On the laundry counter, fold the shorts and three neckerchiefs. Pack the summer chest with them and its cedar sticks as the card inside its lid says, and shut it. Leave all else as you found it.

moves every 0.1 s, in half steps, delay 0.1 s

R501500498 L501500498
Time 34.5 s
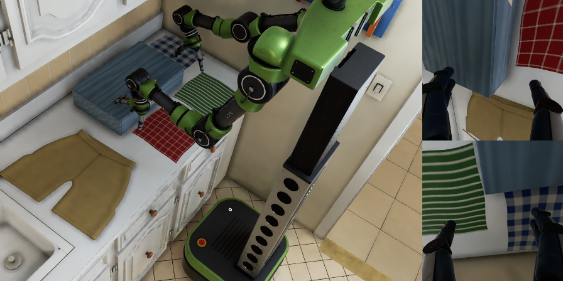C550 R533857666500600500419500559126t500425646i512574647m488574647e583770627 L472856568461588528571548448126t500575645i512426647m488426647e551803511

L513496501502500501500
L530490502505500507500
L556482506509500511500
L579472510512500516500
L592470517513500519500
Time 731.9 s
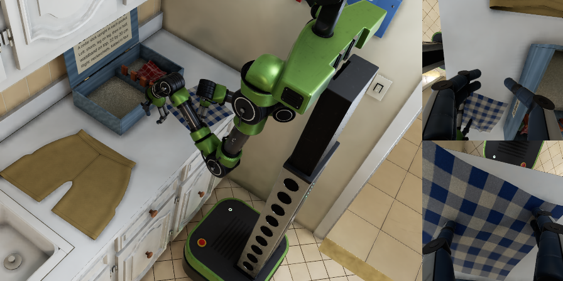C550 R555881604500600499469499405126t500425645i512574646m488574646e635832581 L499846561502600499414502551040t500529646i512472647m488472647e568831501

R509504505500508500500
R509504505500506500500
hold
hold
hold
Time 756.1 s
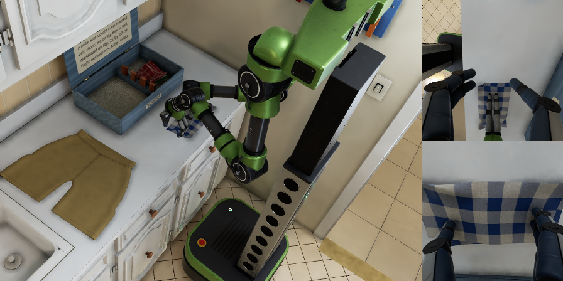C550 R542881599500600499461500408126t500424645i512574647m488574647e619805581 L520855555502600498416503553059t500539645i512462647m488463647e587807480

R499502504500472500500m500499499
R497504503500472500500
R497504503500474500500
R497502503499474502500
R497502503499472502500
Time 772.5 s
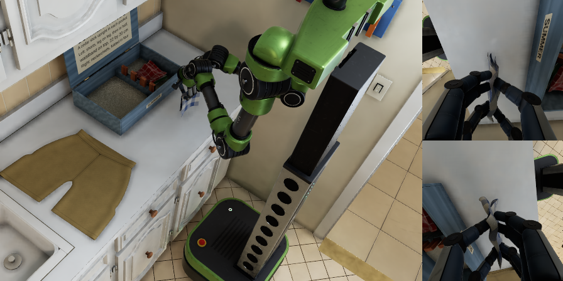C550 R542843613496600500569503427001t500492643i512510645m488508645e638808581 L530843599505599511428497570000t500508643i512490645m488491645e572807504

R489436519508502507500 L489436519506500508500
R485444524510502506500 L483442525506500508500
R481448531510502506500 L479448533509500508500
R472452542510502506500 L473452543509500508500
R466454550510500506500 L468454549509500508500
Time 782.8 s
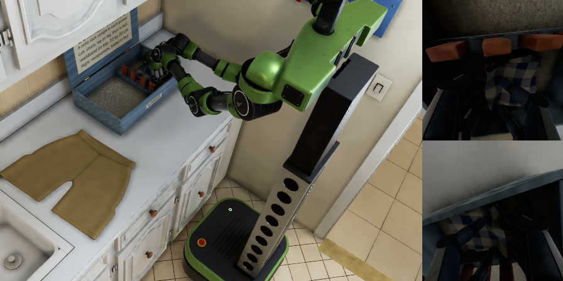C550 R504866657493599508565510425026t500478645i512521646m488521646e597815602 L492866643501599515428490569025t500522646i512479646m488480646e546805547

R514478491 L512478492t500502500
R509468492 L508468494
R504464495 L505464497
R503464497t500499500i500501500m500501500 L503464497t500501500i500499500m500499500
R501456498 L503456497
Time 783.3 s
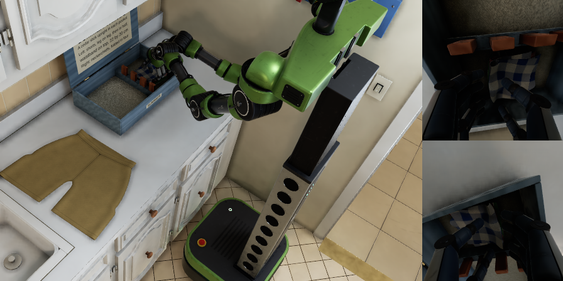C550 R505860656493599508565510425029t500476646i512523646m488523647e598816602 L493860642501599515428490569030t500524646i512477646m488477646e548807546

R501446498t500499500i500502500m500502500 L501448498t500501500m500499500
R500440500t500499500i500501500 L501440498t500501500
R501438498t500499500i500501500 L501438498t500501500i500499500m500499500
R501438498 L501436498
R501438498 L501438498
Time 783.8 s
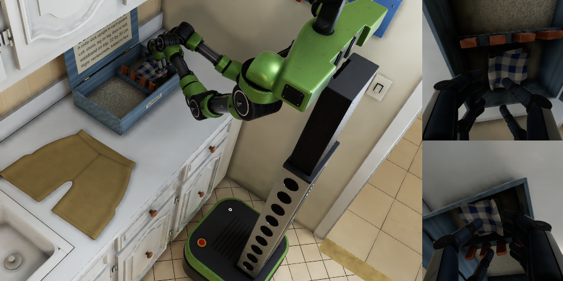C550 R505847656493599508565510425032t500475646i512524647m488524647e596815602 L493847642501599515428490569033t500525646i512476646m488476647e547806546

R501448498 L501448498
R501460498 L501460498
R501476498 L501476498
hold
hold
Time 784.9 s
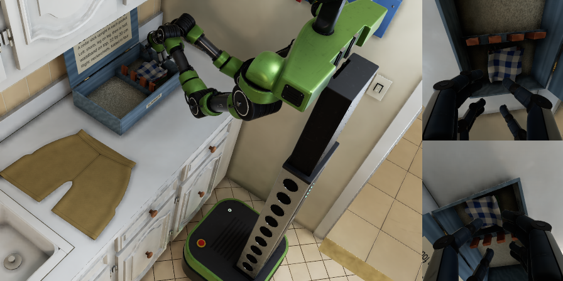C550 R504839655493599507565510425032t500474646i512524647m488524647e592813600 L492839640501599515428490569033t500526646i512475646m488475647e544805544

B500535500
B499542500
B499547499
B500553499
B500558500
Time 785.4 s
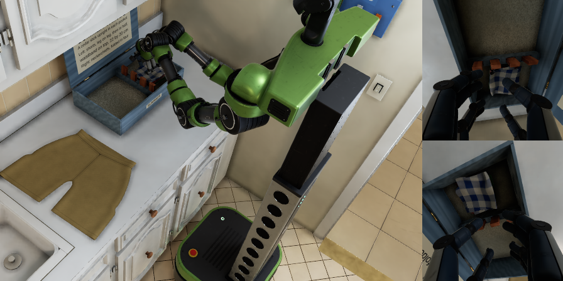C550 R491839637493599508565510425032t500474646i512524647m488524647e578813581 L479839622501599515428490569033t500526646i512475646m488475647e530805525

L500502497 B499562500
B499565500
B499568500
B500570500
B500571499
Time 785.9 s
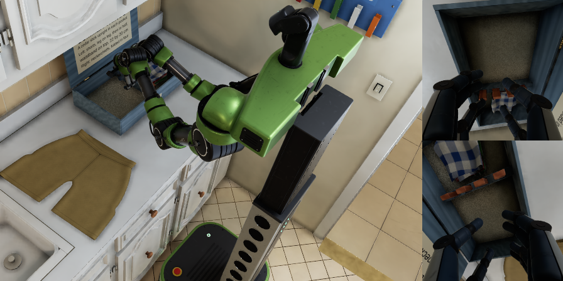C550 R471839608493599508565510425032t500474646i512524647m488524647e557813552 L459839593501599515428490569033t500526646i512475646m488475647e510805496

B499570499
B499569500
B499567500
B500564500
B500560500
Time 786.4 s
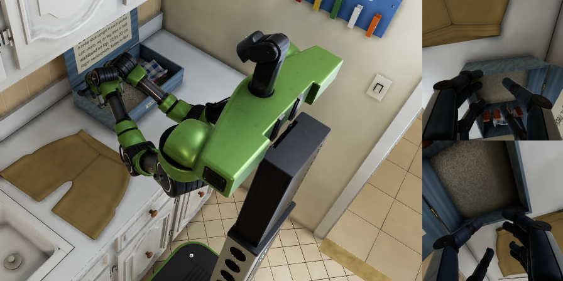C550 R449839577493599508565510425032t500474646i512524647m488524647e536813522 L437839563501599515429490569033t500526646i512475646m488475647e488805466

B500556500
B499551499
B499544499
B500537500
B500531500
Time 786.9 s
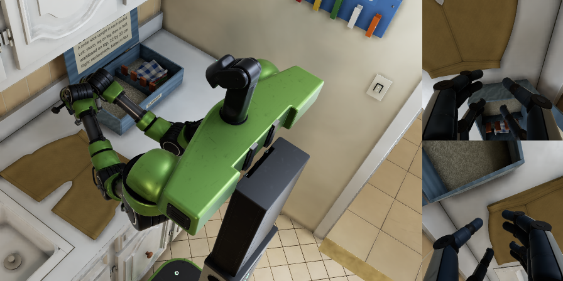C550 R432839555494599508565510425032t500474646i512524647m488524647e520813500 L420839540501599515429490569033t500526646i512475646m488475647e473805445

B500524500
B500515500
B500507500
hold
hold
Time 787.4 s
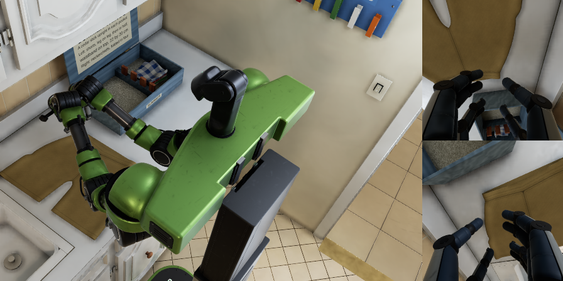C550 R427839547494599508565510425032t500474646i512524647m488524647e516813494 L415839533501599515429490569033t500526646i512475646m488475647e468805439

hold
hold
hold
hold
hold
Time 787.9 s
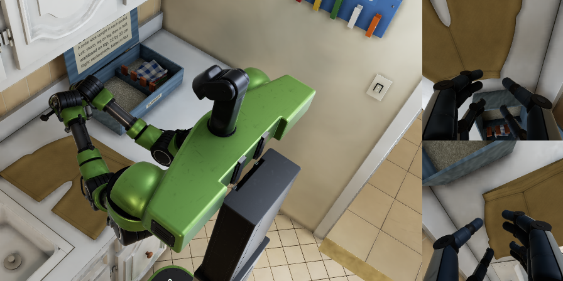C550 R427839548493599508565510425032t500474646i512524647m488524647e516813495 L415839533501599515429490569033t500526646i512475646m488475647e468805439

R500502500t500499500i500501500m500501500 L491502492498498499500t500501500
R494502500498502499500 L475502483
R489502501497504497500 L456502472496496499500
R486502501495506496500 L442504463493494499500
R485504502495506496500 L433504458491492498500
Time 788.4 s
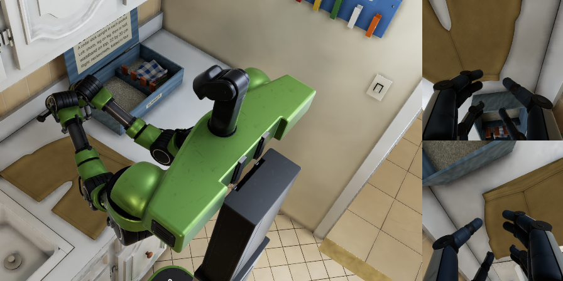C550 R426839548495600507564509424034t500474646i512525647m488525647e514812495 L410839530501599513427492568034t500526646i512475646m488475647e465804438

R485506502493506496500 L432504456491492498500i500499500m500499500
R485504502493506496500 L431504458491492498500
R486504501494506498500 L431504458493492499500
R485502502495504496500 L432504456493492499500
R485504502495504496500 L432502456493492499500
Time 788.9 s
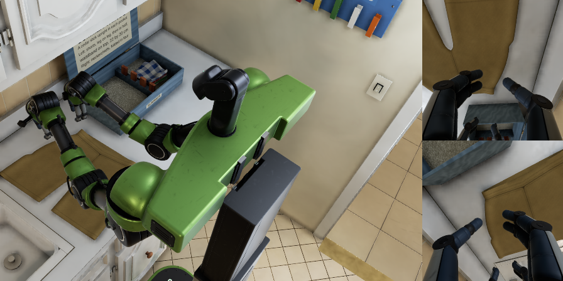C550 R422840549498600502560503420034t500474646i512525647m488525647e509807498 L395840521503600507423497564035t500526646i512475646m488475647e457800437

R485504502495506496500 L430502455491492498500
R485504502495506496500i500501500 L431504458491492498500
R485504502495506496500 L431504458491492498500
R485504502494506498500 L431504458493492499500
R485504502494506498500 L432504456493492499500
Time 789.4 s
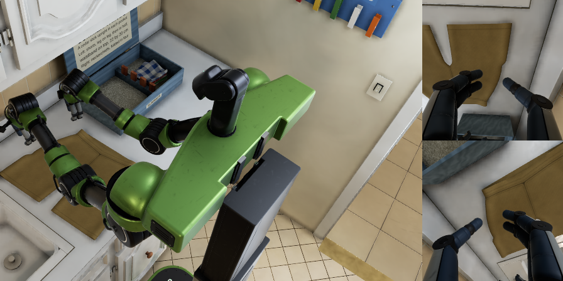C550 R419841550501600498557498418034t500474646i512526647m488525647e504802500 L379841512504600501420503559035t500526646i512475646m488475647e448793437

R486504504494506498500 L433502458493492499500
R487502502495504496500 L444502464493494499500
R492502503497504497500 L456502472496496499500
R494502500498502499500 L476502482
R500502500
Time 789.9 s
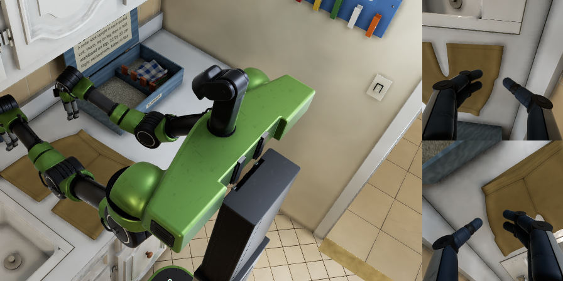C550 R415842550503600494554493416034t500474646i512526647m488525647e500798502 L366842504506600496417507555035t500526646i512475646m488475647e441786437

hold
hold
hold
hold
R501508498e499506502 L501508498e497500503
R503522497e499518502 L501522498e497514503
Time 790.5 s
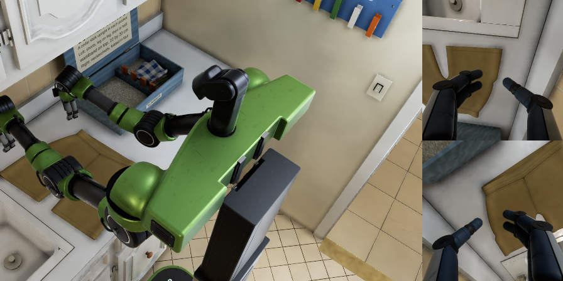C550 R415842550504600494554493416034t500474646i512526647m488525647e500798502 L366842503506600497417507555035t500526646i512475646m488475647e441786437

R503538497e499534502 L501538498e497528503
R501554498e499544502 L501554498e497540503
R501560498e499548502 L501560498e497544503
R501554498e499548502 L501554498e499546502
R503548500e499546502 L504548498e499546502
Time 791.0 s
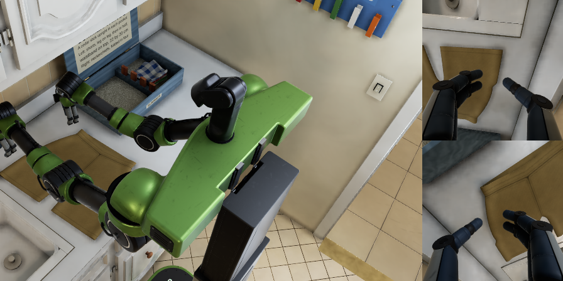C550 R415852550504600494554493416034t500474646i512526647m488525647e500807502 L366852503506600496417507555035t500526646i512475646m488475647e441795437

R503546500e499544502 L504546498e500544503
R503546500e499544502 L504544498e497542503
R501546498e499544502 L501546498e497542503
R501546498e497546500 L501544498e497542503
R501546498e497546500 L501546498e497544503
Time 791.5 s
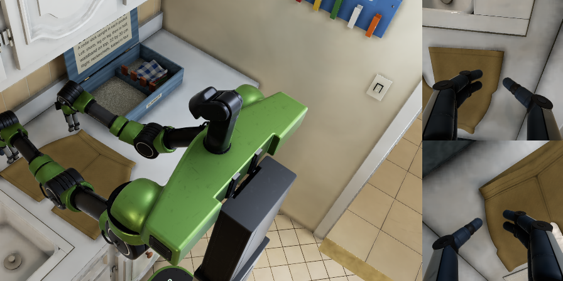C550 R415862550504600494554493416034t500474646i512526647m488525647e500817502 L366862503506600496417507555035t500526646i512475646m488475647e441805437

R501548498e499546502 L501546498e497544503
R501548498e499546502 L501548498e497544503
R501540498e497544503 L501540498e499544502
R501526498e496536502 L501528498e499538502
hold
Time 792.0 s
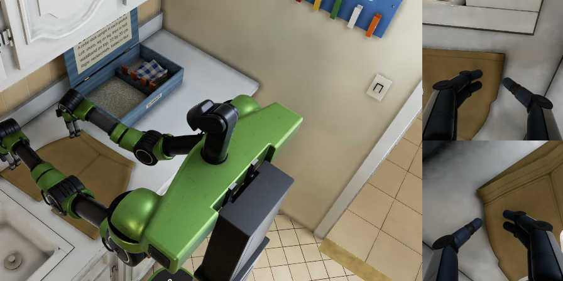C550 R415872550504600494554493416034t500474646i512526647m488525647e500827502 L366872503506600497417507555035t500526646i512475646m488475647e441815437

L504504498
hold
R503502500
hold
hold
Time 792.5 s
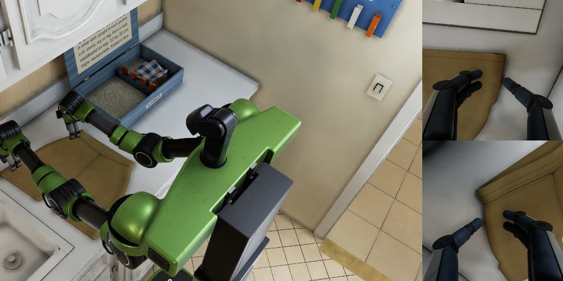C550 R415872550503600494554493416034t500474646i512526647m488525647e500828502 L366872503506600497417507555035t500526646i512475646m488475647e441817437

R501506498 L501506498
R501512498 L500510497
R503520500 L500518497
R503526500 L500524497497498500500
R503528500 L498528499
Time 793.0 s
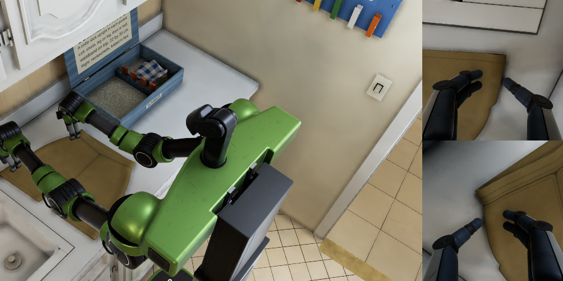C550 R415875550504600494554493416034t500474646i512526647m488525647e500828502 L366875503506600496417507555035t500526646i512475646m488475647e440816437

R503528500 L498528499
R503524500 L500522497
R501520498500500500500 L500518497
hold
hold
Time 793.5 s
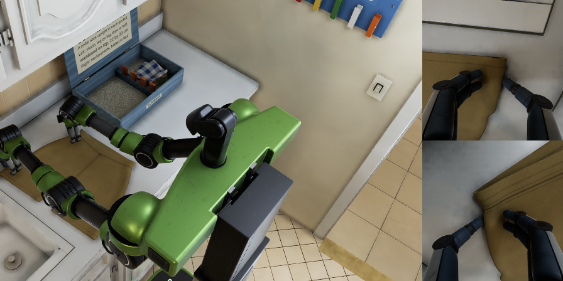C550 R416880551504600494554493416034t500474646i512526647m488525647e501829502 L365880503506600495416508554035t500526646i512475646m488475647e440814438

hold
Rt500499500 Lt500501500
R503504500 L503504500
L503506500
L504508498
R501504498t500500499m500499500 L504510498t500501500m500501500
R501506498t500504499i500497499m500497499 Lt500496499i500503499m500503499
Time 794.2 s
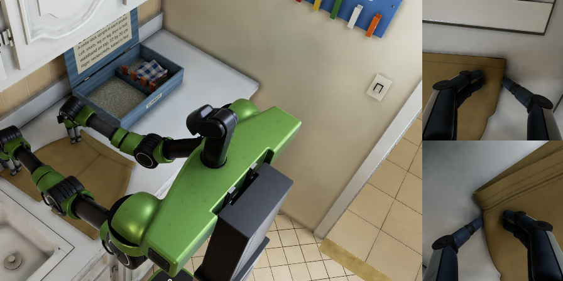C550 R415880551504600494554493416035t500473645i512526647m488525647e501829502 L365880503505600496416507554034t500526645i512475646m488475647e440814438

R503504497t500507499i500495499m500494499 L505510497t500493498i500506498m500506498
R504504495t500509498i500493498m500493498 L507508495t500491498i500507498m500507498
Rt500509498i500493499m500493499 L508506494t500492498i500506499m500506499
R504502495t500507498i500494499m500494499 Lt500494499m500505499
R503502497t500505499i500495499m500495499 L507504495t500496500i500504500m500504500
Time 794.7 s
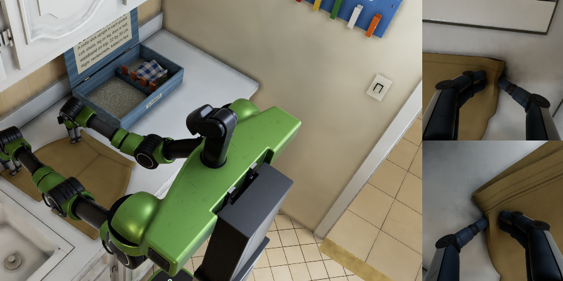C550 R416881550504600494554493416017t500484643i512518645m488518645e501829501 L365881503506600496416507554018t500517643i512482645m488481645e440816437

R503502497t500504499i500496499m500495499 L505506497t500496500i500504500m500504500
R503502497i500496499 L505506497i500504500m500504500
R503502497t500503500m500497500 Lt500497499i500504499m500505499
R503504497i500497500m500497500 L504506495t500497499i500504499
R504504495t500502500i500497500 L504506495m500504500
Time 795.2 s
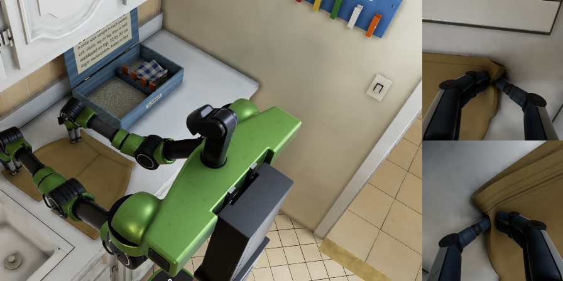C550 R416881549504600494554493416008t500488642i512514644m488513645e502830501 L366881502506600495416507554010t500512642i512486644m488486644e441816437

Rt500503500i500497500m500497500 L504506495t500498500
R504504495i500497500m500497500 L505506497t500498500i500502500m500503500
Rt500503500i500497500m500497500 L505508497i500502500
R503506497i500497500 L505508497t500498500i500502500m500503500
R503506497t500503500i500497500m500497500 L504506495i500502500
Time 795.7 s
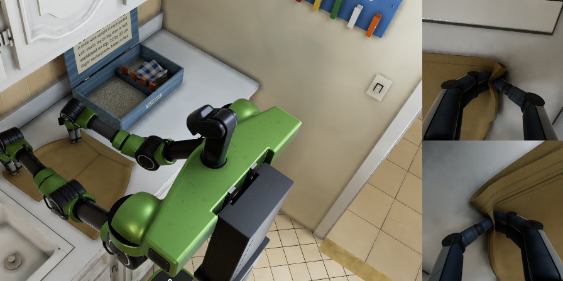C550 R417881549504600494554493416001t500491642i512511644m488510644e502831501 L367881502506600496416507554005t500510642i512489644m488489644e441818436

R504504495i500497500 L504506495t500498500
Rt500503499m500497499 L504508495i500502500m500502500
R503506497t500503499i500497499m500497499 Lt500497499m500502500
Li500502500
Rm500497500 Lm500502500
Ri500497500
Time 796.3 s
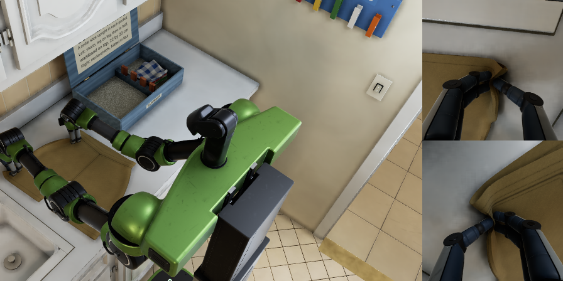C550 R417881548504600494554493416000t500492643i512508645m488507645e502831500 L367881502506600496416507554001t500509642i512491644m488491644e442819436

Li500502500
Rm500497499 L503508497m500502500
Rt500504499i500497499
Rm500497499
Rt500505498
R501504498 L503506497t500497500
Li500502500
R501502498 L501504498m500502500
R501498498m500496499 L503500497t500496499i500503500m500503500
R501492498 L503492497502500501500
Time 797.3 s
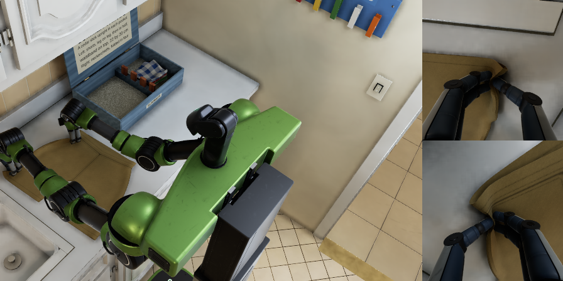C550 R417880548504600494554493416000t500492643i512508645m488508645e502831500 L367880502506600495416507554000t500508643i512491645m488491645e442819436

R501486498 L503482497i500504499m500504499
R504480498503498500500i500497499 L504470495503500503500t500496499i500504499
R505474497504498501500 L507458495503498503500
R507468495506498502500i500497499 L511448494505498504500m500503499
R508462494505498504500 L514444493505498504500i500504499m500504499
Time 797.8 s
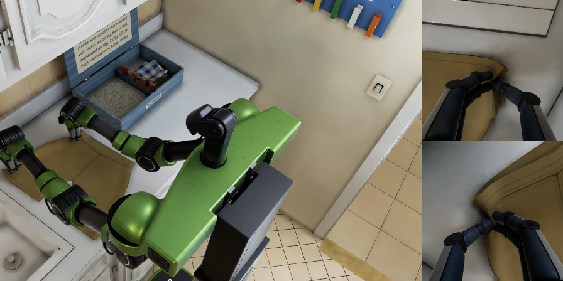C550 R417876548503600496555495416000t500492643i512508645m488507645e503832499 L368874501504600498416505554000t500507643i512492645m488492645e444823434

R512462492505498504500 L518440489503498505500
R515462492505496504500 L522442487503496505500t500496499
R518464489506496502500 L526442486503496505500m500504499
R519464487507496504500 L529446483503496505500t500495498
R522466484 L533448478503496505500i500504498m500505498
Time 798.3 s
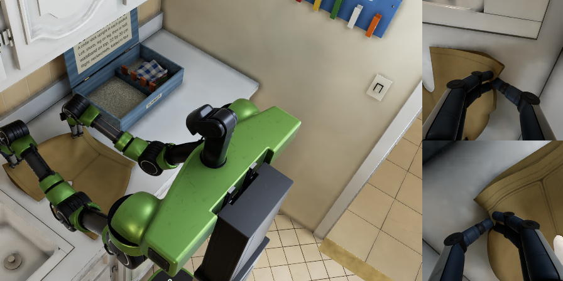C550 R420867546500600500557500418000t500493643i512508645m488507645e506835497 L372861499499600501414499552000t500506643i512493645m488493645e448829431

R524470484505498504500 L537452476503496505500i500505498
R526470486505498504500i500497499 L541454475503498505500
R530472484505498504500 L544456474503498505500
R531472482507496504500 L546458471502498504500
R534476479 L549462471502496504500
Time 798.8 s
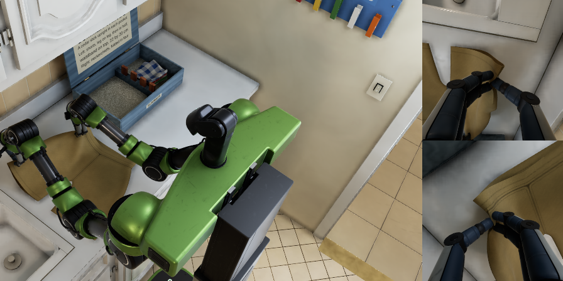C550 R426861543497600504558505419000t500493643i512507645m488507645e511840495 L381850493495600504413494550000t500506643i512493645m488493645e454835428

R534478479506498502500 L553466470502496504500
R535480478505498504500 L556470467503496505500
R537482476505496504500 L557474465503496505500
R540484476505496504500 L560476462503496505500
R541486475505498504500 L561480463503498505500
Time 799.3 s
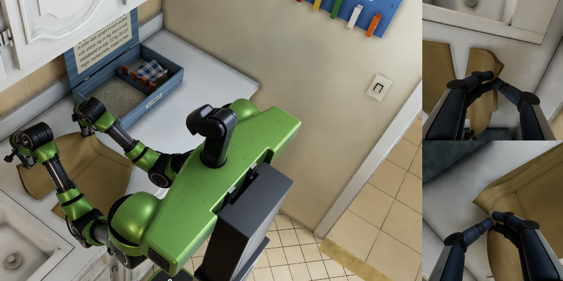C550 R433856538494599508560510421000t500493643i512507645m488507645e517845491 L393843486490599506412489547000t500506643i512493645m488493645e461842424

R541490475505498504500 L563484462500498506500
R541492475506498502500 L565488462500496506500
R542494473506496502500 L567490460502496504500
R544496474506496502500 L567494460503496505500
R545498473505498504500 L565498459503498505500
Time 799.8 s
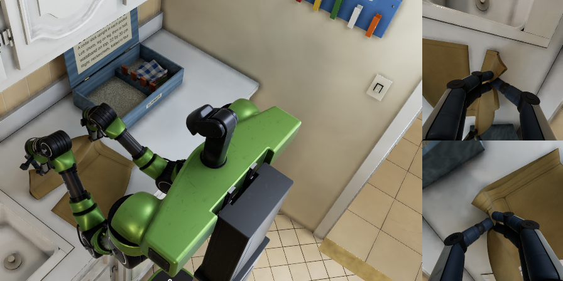C550 R442854533491599512561516423000t500493643i512507645m488507645e525850487 L407840478486599508412484544000t500506643i512493645m488493645e470849418

R544500474506498505500 L567502460503498505500
R541502475505498504500 L564504460502496504500
R529502483503498503500 L546504471
R516502490
hold
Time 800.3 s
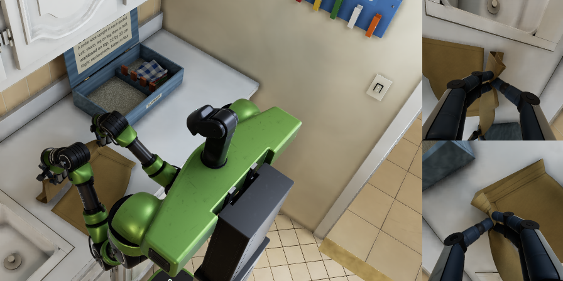C550 R449854529488598515562520424000t500493643i512507645m488507645e532854483 L418840471482598509412480542000t500506643i512493645m488493645e478853412

hold
hold
hold
hold
hold
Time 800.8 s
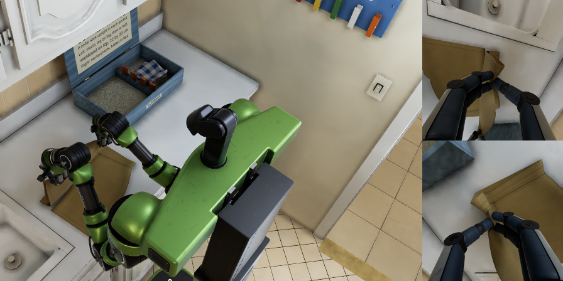C550 R450854529488598515562519424000t500493643i512507645m488507645e532854483 L418841471483598509412480542000t500506643i512493645m488493645e478853412

hold
hold
hold
hold
R515504489503498503500 L526506486502500504500
R530506481508496507500 L548510473503500508500
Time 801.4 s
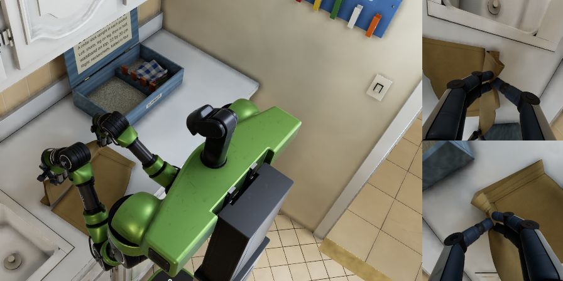C550 R450854529487598515562520424000t500493643i512507645m488507645e533855483 L419841471482598509412480542000t500506643i512493645m488493645e478854411

R542508473509492511500 L564516460507500514500
R545508473512490513500 L567516457507500517500
R544512474512490513500 L565522459507498517500
R541516475512490513500 L561524463507498517500
R540518476512490513500 L560528465507498517500
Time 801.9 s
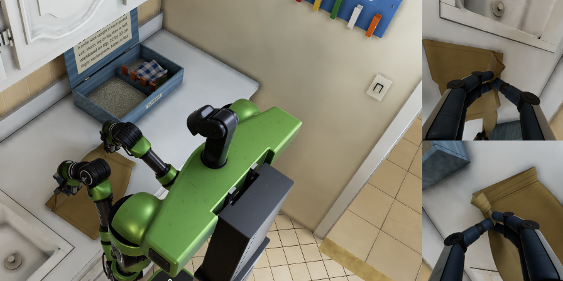C550 R458856523477595522564532430000t500493643i512507645m488507645e549859476 L432845463471595514414468540000t500506643i512493645m488493645e492860396

R540520476512490513500 L560530465507498517500
R538520478512490513500 L557534465508500515500
R537522479512492513500 L554536465508500515500
R534522479511490515500 L552538468508498515500
R531524480511490515500 L549538471507498517500
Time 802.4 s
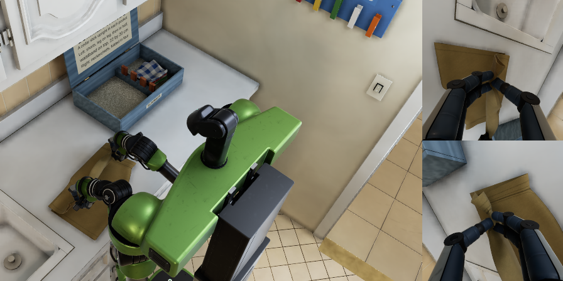C550 R466860519466590529565545439000t500493643i512507644m488507645e568861470 L444851455459589519419455537000t500506643i512493645m488493645e503860372

R530526481512490513500 L545540473507498517500
R527526484512490513500 L541542475507500517500
R526528486512490513500 L537544476507500517500
R522528487512490513500 L534544479508500515500
R521528489512492513500 L531546482508500515500
